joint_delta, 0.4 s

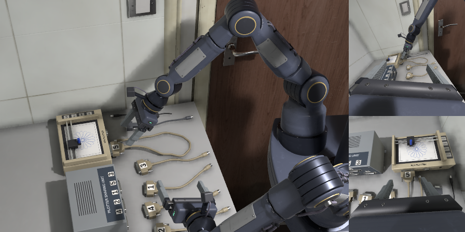R joints -17 43 -24 97 38 7 132, 623 -184 96, 59 12 -80, 17 -99 -2, 76. L joints 21 31 0 104 65 73 23, 486 145 230, 24 -96 -17, -93 -18 -32, 110. Torso joints 502. Camera 604 1092 1468, -7 -70 -71, -100 8 2

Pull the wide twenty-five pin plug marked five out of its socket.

R485514482494505498508500 L500500500500500501500500
